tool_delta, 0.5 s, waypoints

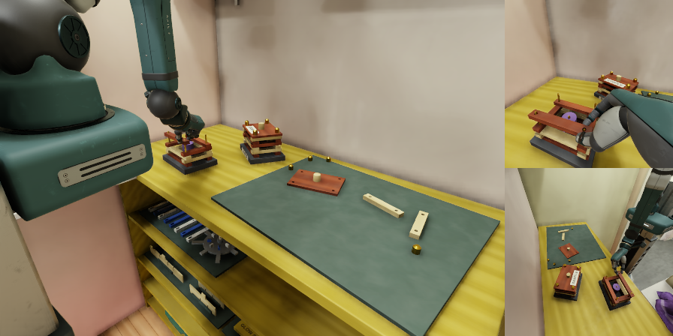R -215 311 891, -40 79 47, 77 0 64, 7, tips 15 31 125, 16 60 126, 6 45 63. Base. Camera 424, 0 42 91, 100 1 0

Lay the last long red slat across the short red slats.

R483500522500501501493t501511497i502490497m500500500 B500500500
